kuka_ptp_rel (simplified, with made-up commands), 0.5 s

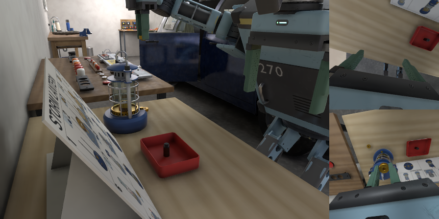R joints 145 43 -89 94 -69 106 -126, 502 -235 303, -1 0 -100, -1 100 0, 25. L joints 131 49 -79 107 -77 106 -119, 476 242 238, 0 0 -100, 0 -100 0, 110. Torso joints 373. Base. Camera 808 465 349, -45 -82 -36, -88 48 0

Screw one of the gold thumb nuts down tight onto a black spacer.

R: PTP_REL {A1 -3.14, A2 -11.34, A3 -1.07, A4 -16.70, A5 -4.10, A6 -1.11, A7 -17.37}
R: GRIP(0.4)
L: PTP_REL {A1 0.04, A2 -0.07, A3 0.01, A4 0.00, A5 0.02, A6 0.03, A7 0.07}
